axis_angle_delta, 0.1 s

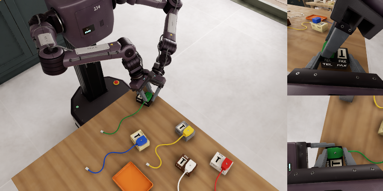R 544 6 864, 36 13 -92, 35 -94 1, 44. L 521 13 830, 32 -86 -41, -94 -34 0, 75. Camera 1100 -456 1816, -47 37 -80, 64 77 -2

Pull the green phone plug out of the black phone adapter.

right position: 0.0 -0.1 1.4; rotation: 0.79 -0.54 0.28 0.4; gripper: 3.4
left position: -0.1 0.1 -0.9; rotation: 0.91 0.41 -0.02 1.1; gripper: 6.5
